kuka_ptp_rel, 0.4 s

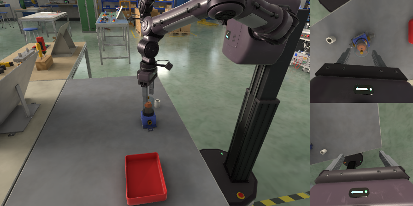R joints -56 143 56 83 -81 27 130, 553 -268 1125, 0 0 -100, 0 -100 0, 110. L joints 112 31 -126 91 -65 19 -52, 531 189 1006, -1 0 -100, 34 94 0, 67. Torso joints 804. Camera 523 923 1400, -3 -86 -51, -100 2 2

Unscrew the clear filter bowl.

R: PTP_REL {A1 -0.05, A2 0.00, A3 0.00, A4 0.02, A5 0.06, A6 -0.04, A7 0.04}
L: PTP_REL {A1 -4.16, A2 -0.20, A3 0.96, A4 -1.62, A5 0.75, A6 -2.96, A7 -51.13}
